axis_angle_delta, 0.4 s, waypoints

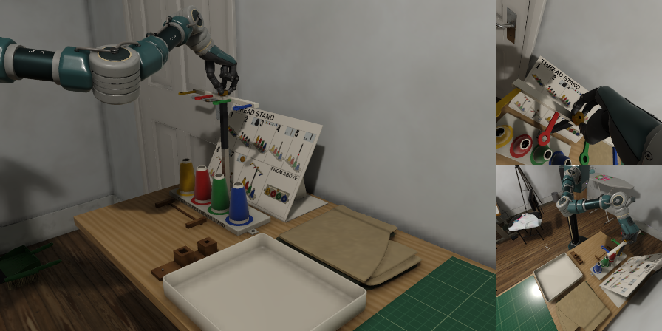R 628 -479 1146, 3 -1 -100, 90 -43 3, 9, tips -1 38 119, 27 57 123, 2 67 124, -10 43 56, -22 42 51. Base. Camera -474 -1095 1384, 84 41 -35, 43 -90 -2

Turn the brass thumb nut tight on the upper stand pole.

position: -0.1 -0.5 1.1; rotation: 0.10 0.49 -0.86 1.1; gripper: 1.2; thumb: 0.0 -0.1 0.0; index: 0.0 0.1 0.0; middle: 0.0 0.2 0.0; ring: 0.0 -0.1 0.0; little: 0.0 0.0 0.0
base: 0.0 0.0 -0.1
